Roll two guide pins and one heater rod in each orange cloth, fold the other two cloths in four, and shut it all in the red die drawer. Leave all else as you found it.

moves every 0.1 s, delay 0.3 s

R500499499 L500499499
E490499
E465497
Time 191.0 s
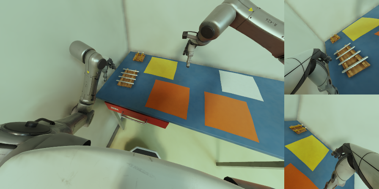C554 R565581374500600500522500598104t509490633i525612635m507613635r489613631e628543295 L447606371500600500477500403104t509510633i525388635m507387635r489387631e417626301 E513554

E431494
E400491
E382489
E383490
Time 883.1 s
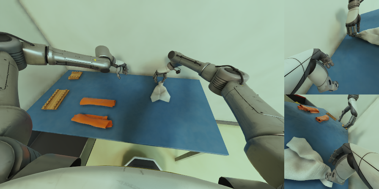C550 R538639402500600500401500511033t515526634i525575636m507575635r489576632e589567322 L464619396498600497442496419053t513482634i525414636m506413635r488414631e388535321 E506550

R508483489500504498500t500501500m500499500r500499500 L530501478498512501500t501497500i500506500m500505500r500505500
R514483480499505497500i500499500 L530501478498511501500t500497500m500505500
R519483471499505498500t500502500i500499500m500498500r500498500 L529501479498510501500t500497500i500505500m500505500r500504500
R522486465499505498500t500505499i500497500 L528503480499509501500t501497500
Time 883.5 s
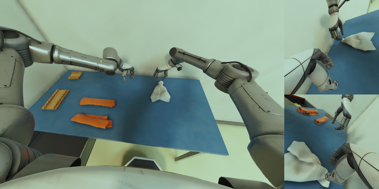C551 R539632401501600500401501513033t514526634i525575636m507575635r489576632e594563321 L477620386495600495429493430044t514479634i525420636m506419635r488420631e393534324 E506550

R522489463499506498500t500502500i500498500m500498500r500498500e539484477 L528505480499508501500t501496500m500503500r500502500
R517493466499506498500i500499500e530485481 L526507481499507501500t500496499i500504499
R511496469499505498500 L525509482499507501500t501486497i499510498m500504499r500502500
R507501472499504498500 L524511482499507501500t500499500i500501500m500501500
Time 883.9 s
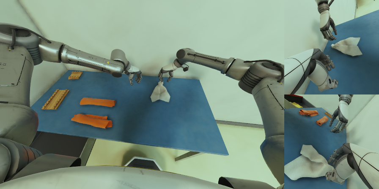C550 R547626389505600499402505521028t515529634i525573636m507573635r489574632e610556314 L489622378492600494419490442035t514476634i525425636m506425635r488424631e399534328 E506550

R505505474499504498500t500501500i500499500r500499500 L524512483500507501500t500498500i500501500m500501500r500502500
R504509475499505498500m500499500 L524513483500507501500t500492498i500504499m500504499e521508509
R504512475499505498500m499500500 L524515484499507501500t500501501i500499500m500501500r500502500
R503514475499504498500m500499500 L523516485499507501500t500498500i500501500m500501500r500501500
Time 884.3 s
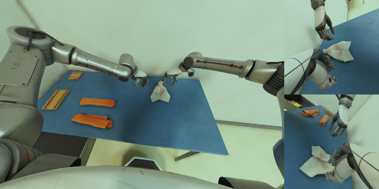C550 R552625376508600498404508528027t515529634i525572636m507572635r489573632e623550305 L500626371490599494414488451023t516468633i524430635m506427635r488426631e406537332 E506550

R502518476499504498500t500501500r500499500e506502494 L521517485499507501500t499506502i500497501m500499501r500501500
R501522477499505498500i500499500e505507494 L520517486500507501500t499500500i500500501r500501500
R500522479499505498500m500499500e505511494 L518517487500506501500t500493498i500504499m500502499
R499515486 L511511491t500501501i500499500m500501500
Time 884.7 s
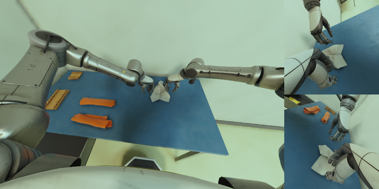C550 R554632365511599496407512536026t515530634i525571636m506572635r489572632e629550299 L511634364487599494409485461021t516467633i524431635m506429635r488428631e417542337 E506550

L503504496500501500500
hold
hold
Lt500501500
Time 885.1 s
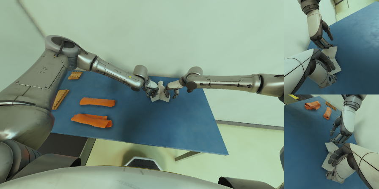C550 R554639359513599494409514540024t515531634i525570636m507571635r489571632e630553297 L516639360485599494407484466019t516466633i524432635m506430635r488429631e422546338 E506550

hold
hold
R498499500
hold
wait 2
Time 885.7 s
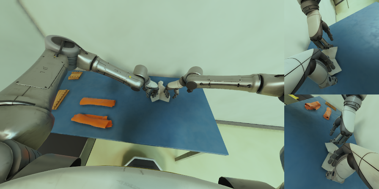C550 R554639359513599494409514540024t515531634i525570636m506571635r489571632e631553297 L516639360485599494407484467024t515469634i524429635m506430635r488429631e423545338 E506550

R499507499 L502506498
R499513499 L505513497
R500515499 L505515497
R500512499 L503512497
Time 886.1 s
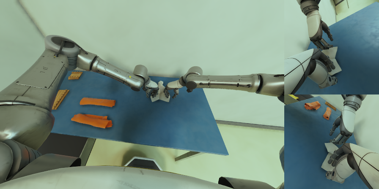C550 R554639360513599495409514540024t515531634i525570636m506571635r489571632e630553298 L517639360485599495407484467024t515469634i524429635m506430635r488429631e423546338 E506550

R499509498 L501509498
R499506498 L499506498
R499504498 L499505498
R499503499 L499503499
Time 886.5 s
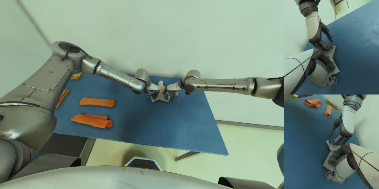C550 R554645360512599494409514540024t515531634i525570636m506571635r489571632e629557298 L519645359485599494407484467024t515469634i524429635m506430635r488429631e425551338 E506550

hold
L499501499
Ri500501500
Li501499501
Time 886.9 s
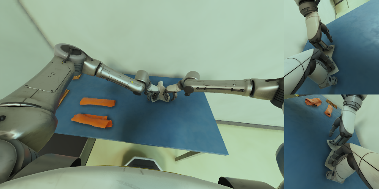C550 R554647360512599495409514540024t515531634i525570635m506571635r489571632e629558298 L519647360485599494407484467024t515469634i524430635m506430635r488429631e425553339 E506550

R500500498 L498501499
R503500497500498500500 L495501499500503500500
R506500495500496500500i500501500 L492501499500506500500
R507500495500495500500 L490501499500507500500i500498501
R507500494500495499500 L489501498500507501500
R507500494500495499500 L489501497500506501500i500498500
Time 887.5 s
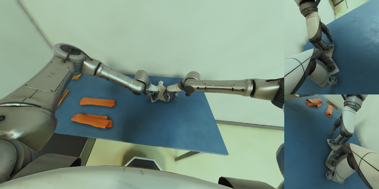C550 R555647359512599495408513538024t515531634i525570635m506570635r489571632e630558298 L518647360486599495406485469023t515469634i525430635m506430635r488429631e425553338 E506550

R507500494500495500500i501501501 L490501497500506501500e503488501
R507500493500495500500e500501500 L490501497500507500500i500498500e504488501
R507500493500495499500e502497498 L490501498499507500500e503489500
R506500493500495499500e501498499 L490501497499507501500
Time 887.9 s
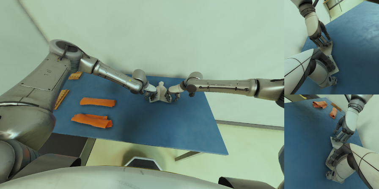C550 R558647357513599496406513531024t515531634i525570635m506570635r489571632e631557296 L514647360485599497404485478023t515469634i525430635m506430635r488429631e423549338 E506550

R506501493499495500500e501499499 L490501497500508501500
R506501492499495500500i500501500e501500499 L490501496500509501500
R506501492500495499500e501500499 L490501496500509500500
R505500492500495499500 L491501496500509501500
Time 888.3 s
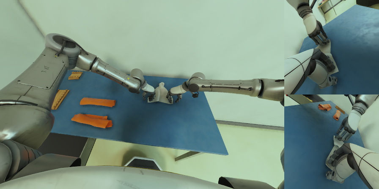C550 R561647355513599497404513523024t515531634i525570636m506570635r489571632e633556295 L510647359485599498402485490024t515469634i525429635m506430635r488429631e423544338 E506550

R505500492500495500500i500502501 L491501495500509501500
R505501492500495500500 L491501495500509501500
R505500492500495499500 L491501495499508501500e501498500
R503501494i500502500 L493501496500505501500
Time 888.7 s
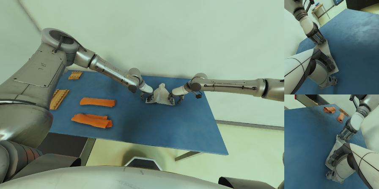C550 R563647352513599498402513517024t515531634i525570635m506570635r489571632e634555293 L507647358485599500401485502024t515469634i525429635m506430635r488429631e423540338 E506550

hold
hold
hold
hold
